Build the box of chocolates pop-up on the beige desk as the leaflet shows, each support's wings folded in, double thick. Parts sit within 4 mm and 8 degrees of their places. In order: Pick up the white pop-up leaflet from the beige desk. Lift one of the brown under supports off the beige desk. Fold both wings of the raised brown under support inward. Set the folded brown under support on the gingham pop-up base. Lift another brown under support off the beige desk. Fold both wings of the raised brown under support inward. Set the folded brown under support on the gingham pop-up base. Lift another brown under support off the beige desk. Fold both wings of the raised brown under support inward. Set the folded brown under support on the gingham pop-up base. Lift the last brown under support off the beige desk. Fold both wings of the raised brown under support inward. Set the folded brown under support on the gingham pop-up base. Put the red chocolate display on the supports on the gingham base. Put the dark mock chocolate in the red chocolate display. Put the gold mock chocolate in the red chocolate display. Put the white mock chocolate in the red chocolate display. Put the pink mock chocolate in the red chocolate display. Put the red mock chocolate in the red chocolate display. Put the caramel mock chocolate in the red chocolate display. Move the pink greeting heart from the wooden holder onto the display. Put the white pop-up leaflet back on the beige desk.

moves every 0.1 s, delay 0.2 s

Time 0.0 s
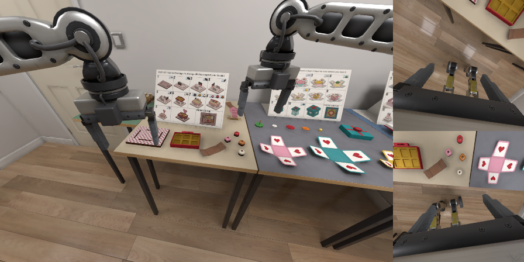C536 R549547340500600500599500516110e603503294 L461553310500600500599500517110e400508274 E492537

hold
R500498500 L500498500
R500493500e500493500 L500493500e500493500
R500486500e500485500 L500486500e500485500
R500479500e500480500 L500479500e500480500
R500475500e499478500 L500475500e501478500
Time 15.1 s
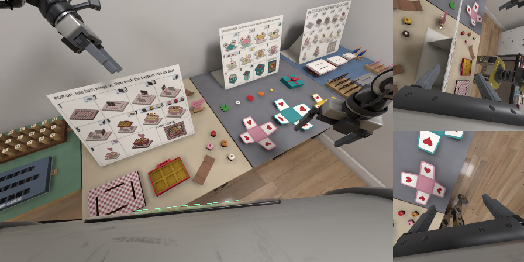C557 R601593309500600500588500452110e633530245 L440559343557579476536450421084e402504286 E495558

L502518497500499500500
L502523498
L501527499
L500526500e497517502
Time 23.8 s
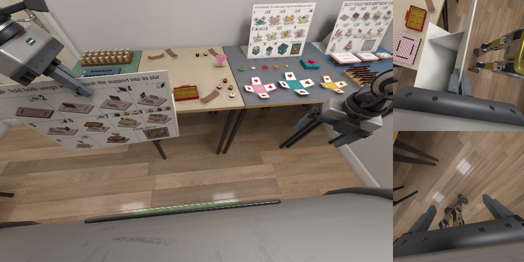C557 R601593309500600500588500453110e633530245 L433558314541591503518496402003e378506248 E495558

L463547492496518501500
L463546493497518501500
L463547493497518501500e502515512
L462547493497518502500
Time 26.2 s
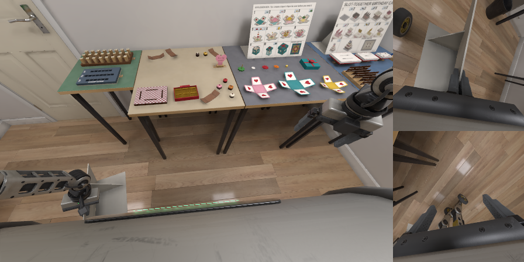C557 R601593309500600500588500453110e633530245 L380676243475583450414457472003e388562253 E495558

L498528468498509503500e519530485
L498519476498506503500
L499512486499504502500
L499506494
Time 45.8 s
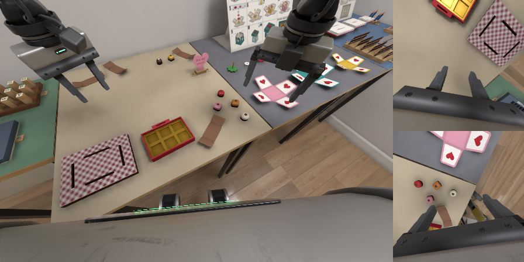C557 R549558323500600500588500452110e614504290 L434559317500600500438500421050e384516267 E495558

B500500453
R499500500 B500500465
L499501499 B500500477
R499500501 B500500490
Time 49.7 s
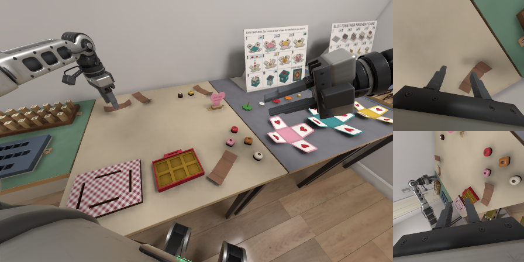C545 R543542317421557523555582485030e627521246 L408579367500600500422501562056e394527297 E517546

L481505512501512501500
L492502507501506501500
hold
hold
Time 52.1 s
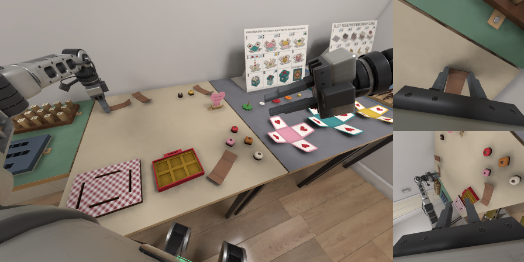C546 R543542317421557523555582484030e627521246 L394591375500600500443500582043e401531304 E517546

L501482499
L503475498500500499500
L513474493500498498500
L524478487499496497500
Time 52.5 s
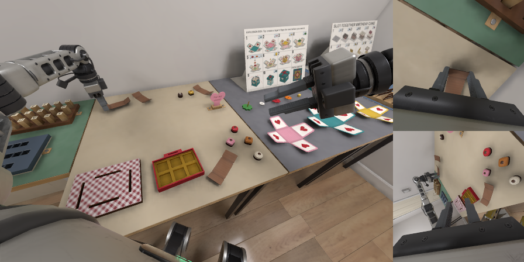C546 R543542316421557523555582484030e627521246 L394587375500600500443500582043e400529303 E517546

L536484480498495495500
L545488476497493494500
L550489473497492494500
L551490472497492493500
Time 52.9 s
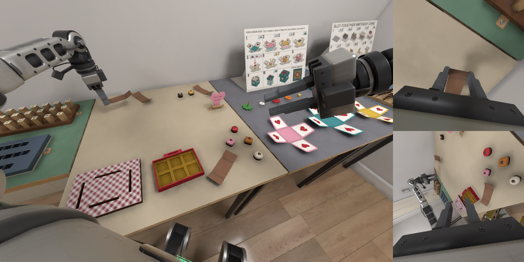C546 R543542317421557523555582484030e627521246 L404578370505600499439503579043e396527299 E517546

L551490472496492493500
L551490473496493493500e498497496
L552490473496493493500e500494499
L552489473496492493500e501498502
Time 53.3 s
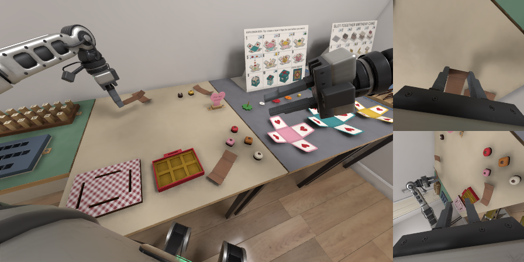C545 R543542317421557523555582484030e627521246 L426573359514599496431512571043e392527294 E517546

L552489472496492493500e503499503
L551490472496493493500
L551489473495493494500
L551489473495492494500
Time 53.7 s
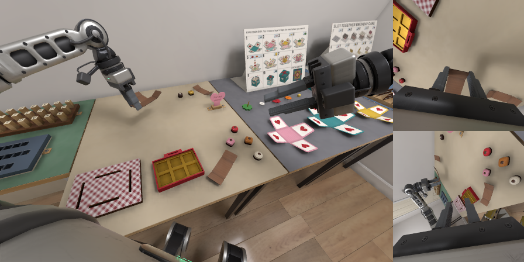C546 R543542316421557523555582484030e627521246 L451568346525597493425524561043e392525295 E517546

L551490473495492494500
L551489473495493494500
L551489473495493494500
L550489473495493493500e517495515
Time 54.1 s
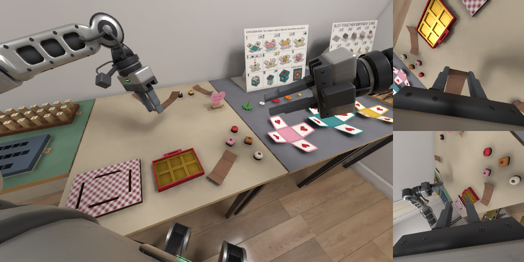C546 R543542317421557523555582484030e627521246 L471563336533594491421533552043e396524299 E517546

L550489473495493493500e520493516
L550489473494493494500e524494518
L550488473494493494500e526494518
R499500500 L550488473494493494500
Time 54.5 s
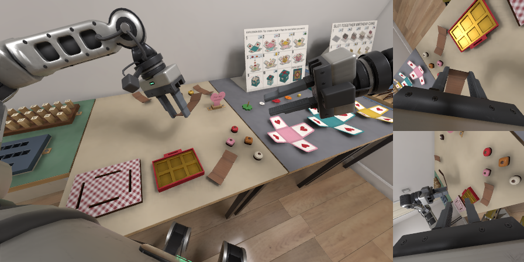C546 R543542317421557523555582484030e627521246 L496558324544589488420545540043e406522308 E517546

R494504501 L548489474494493495500
R488509503 L545490476495494495500
R485511505 L534492483496496496500
R486510504 L521495489497497497500
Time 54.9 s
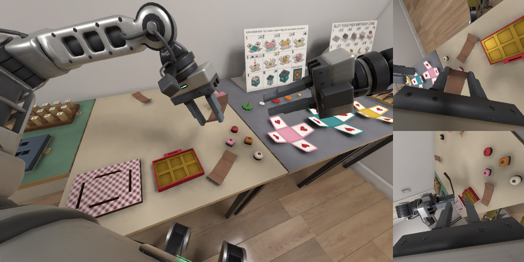C545 R542543317421557523555582484030e627521246 L515554314551585485420553529043e416520314 E517546

R492506502 L510498495
R497502501 L503499498
hold
R500500500
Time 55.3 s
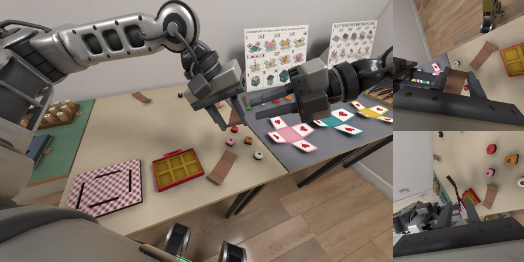C546 R537547318421557523555582484030e625522250 L525552309555582484421557523043e424519318 E517546

hold
hold
hold
R495503502500499500500e498496504
R490507505501499500500e496496508
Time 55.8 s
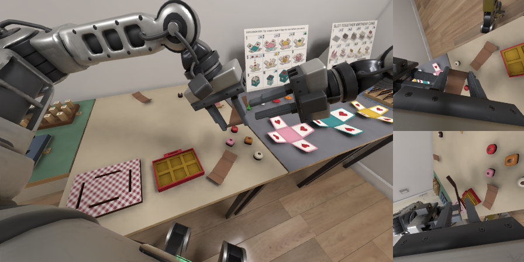C546 R536547318421557523555582484030e625522250 L525551309555582484421557523043e424518318 E517546

R486510506e495501511
R485511505501500499500 L500500500
R486510504
R489508504500500500500
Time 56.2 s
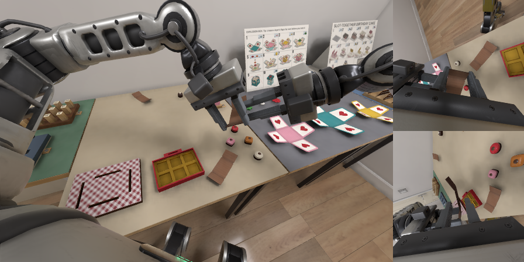C546 R531551320421557523556582486030e623522255 L525551309555582484421557523043e424518318 E517546

R494505502
R498502500500500500470
hold
hold
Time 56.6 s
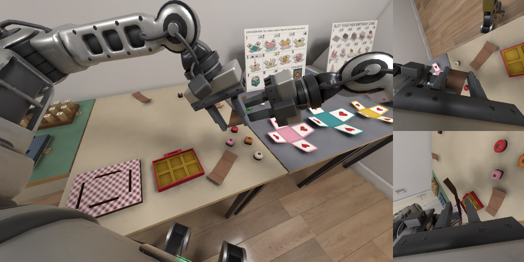C546 R528553321421557523556582486030e622522257 L525552309555582484421557523043e424519318 E517546

hold
L500500500500500500519
hold
hold
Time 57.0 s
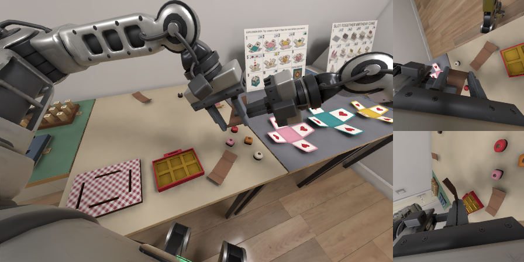C546 R528553321421558523556582486001e622522257 L525552309555582484421557523043e424519318 E517546

hold
L499499500
L496495501
L494491503501502498506
L493492506505509491500
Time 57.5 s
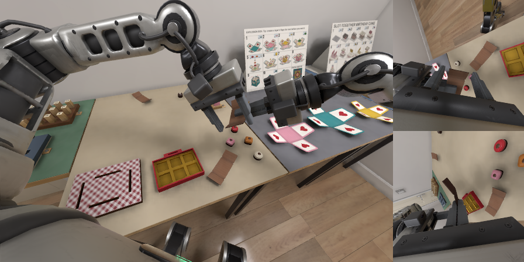C546 R528553321421558523556582486001e622522257 L525551309555582484421557523062e424519318 E517546

L493496508510517484515
L494501509515523478500
L496505510519526473509
L497507510523525471500
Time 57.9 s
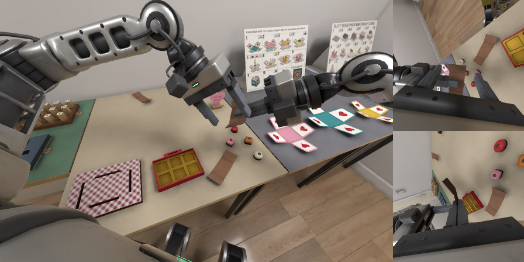C546 R528553321421558523556582486001e622522257 L522548311565574482437566542077e417522315 E517546

L496507511525522470509
L496506510526520471500
L496506511527517471509
L496506511528514470500
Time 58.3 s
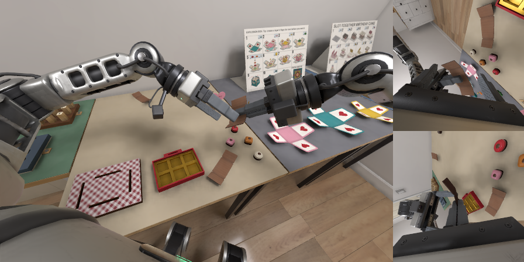C546 R528553321421558523556582486001e622522257 L520552316586546477492557582095e406541307 E517546

L496506511528511470506
L500509509527508473500
L506513508523505477500e510533490
L518515503515503485500
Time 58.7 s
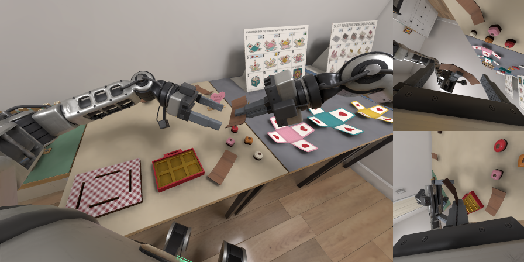C546 R528553321421558523556582486001e622522257 L519554321595518474523515596110e405556299 E517546

L530513498
L531506494502500499500
L525497494
L514495496
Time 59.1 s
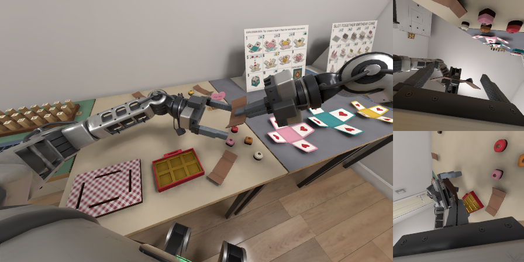C546 R528553321421558523556582486001e622522257 L527559321596508473527499596110e411564300 E517546

L505498498
hold
hold
L495493501
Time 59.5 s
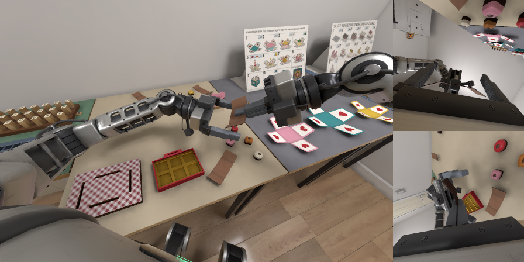C546 R528553321421558523556582486001e622522257 L533558320596509474526498596110e416565303 E517546

L491485502500500500488
L491481503
L493481502500500500472
L495481501
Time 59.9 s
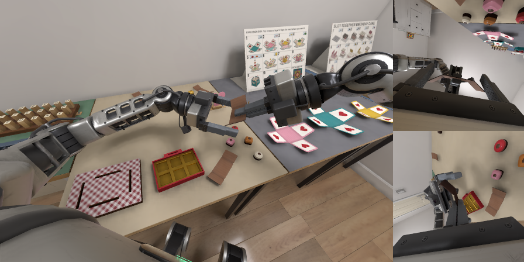C546 R528553321421557523556582486001e622522257 L530554321596509474526498597098e414563303 E517546

L496483501500500500482
L497487501
L499491501500500500490
L500495500
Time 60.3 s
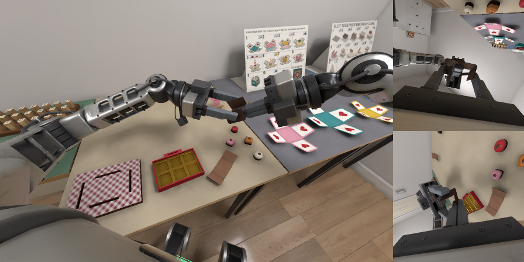C546 R528553321421557523556582486001e622522257 L528547321596509474526498596062e412559304 E517546

R500500501500500500533 L501498499
hold
L501500500
hold
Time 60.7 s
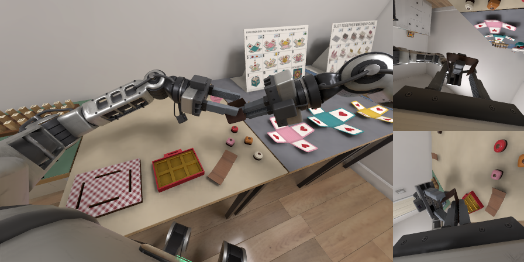C546 R528553321421558523556582486021e622522257 L528545321596509474526498596052e412558305 E517546

R499499500
R496493501
R492488502 L500500500500500500490
R494491502 L499500500500500500490
L498501500500500500490
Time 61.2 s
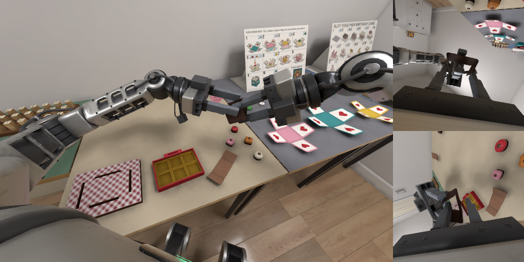C546 R527552321421558522556582486033e621522258 L528545321596509474526498596052e412558305 E517546

L499501500500500500490
L500501500500500500490
hold
R500500500500500500466 L500500500500500500497
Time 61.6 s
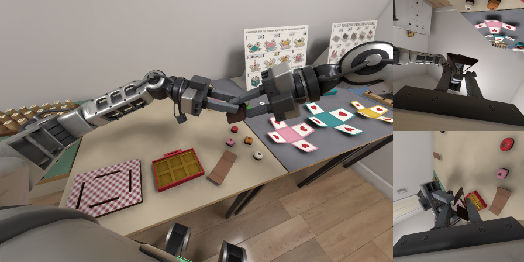C546 R526550322421558522556582486033e620521259 L528545321596509474526498596033e412558305 E517546

hold
hold
hold
L499500500500500500522
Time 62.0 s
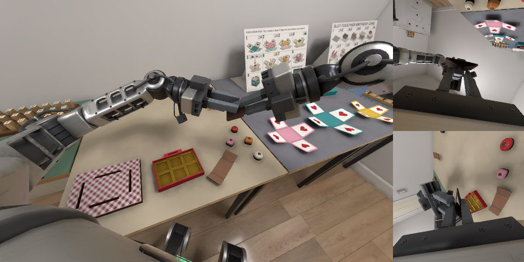C546 R526550322421558522556582486003e620521259 L528545321596509474526498596028e412558305 E517546

L495499502
L490498503500500500528
L486499504
L486500504
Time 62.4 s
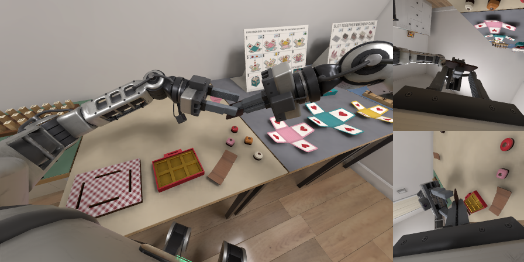C546 R526550322421558523556582486002e620521259 L527545321596509474526498596050e411558304 E517546

L491500503
hold
hold
hold
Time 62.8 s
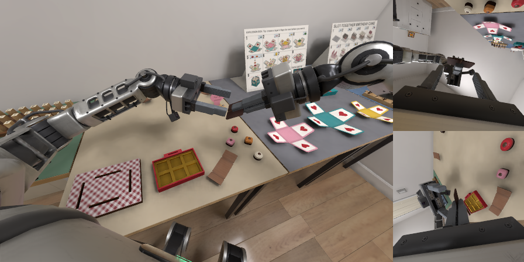C546 R526550322421558522556582486002e620521259 L522545323596509474526498596070e408557302 E517546

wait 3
L493499502
L485499505
L476498507
L470497509
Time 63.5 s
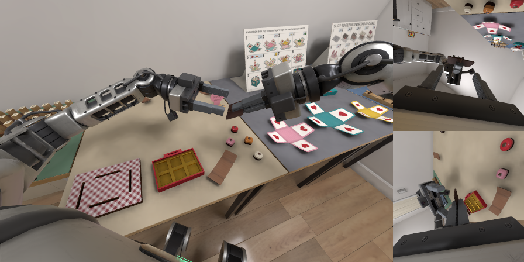C546 R526550322421558522556582486002e620521259 L519544323596509474526498597070e407557301 E517546

L473498508
L482499505
L492499502
hold
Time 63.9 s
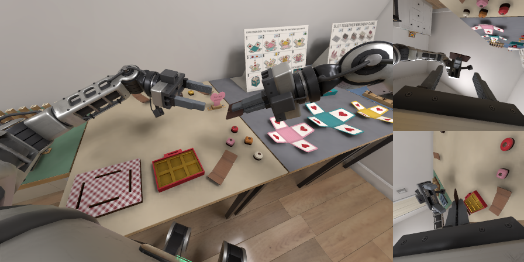C546 R526550322421558523556582486002e620521259 L508543326596509474526498597070e401555297 E517546

hold
L500500500
R500496500e500495500 L500496500e499493501
R500488500e500487500 L500488500e499485501
R500480499e500481500 L500480500e500480501
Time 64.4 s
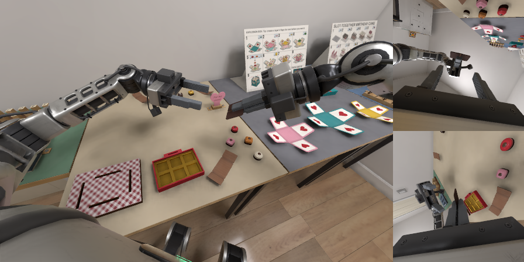C546 R526550322421558522556582486002e620521259 L507543327596509474526498596070e400555296 E517546

R500475499e500478500 L500476500e501479501
R500476500e500478500 L500476500e501479501
R500478500e500479500 L500478500e500479501
R500481500e500481500 L500481500e500481500
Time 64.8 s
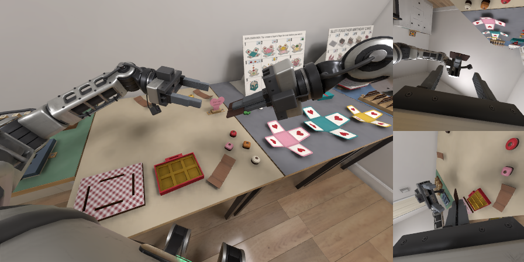C546 R526548321421558523556582486002e620521259 L507542327596509474526498596070e400555296 E517546

R500482500e500482500 L500482500e500481500
R500482500e500482500 L500482500e500481500
R500482500e500481500 L500482500e500481500
R500486500e500483500 L500486500e500483499
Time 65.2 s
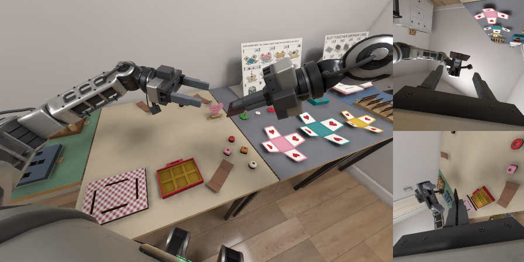C546 R526548321421558522556582486002e620521259 L507541327596509474526498596070e400554297 E517546

R500493500e500489500 L500493500e500489499
Le501495500
hold
hold
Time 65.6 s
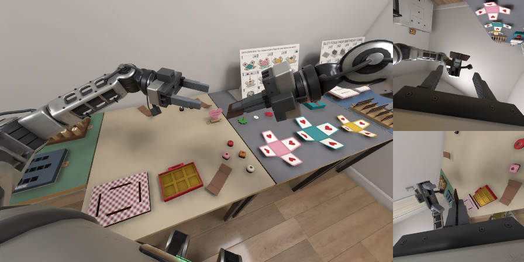C545 R526550321421558523556582486002e620520259 L507543327596509474526498596070e400554296 E517546

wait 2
B500500505
B500500513
B500500523
B500500533
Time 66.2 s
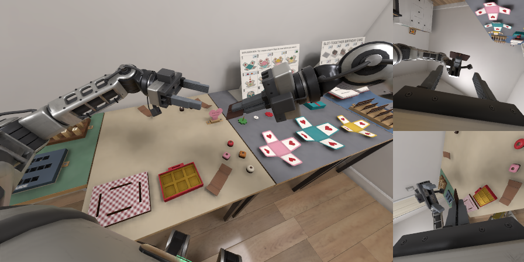C546 R526550321421558523556582486002e620520259 L507543327596509474526498596070e400554296 E517546

R499500500 L499500500 B501500542
B501500550
R499500501 B501500558
B500500565
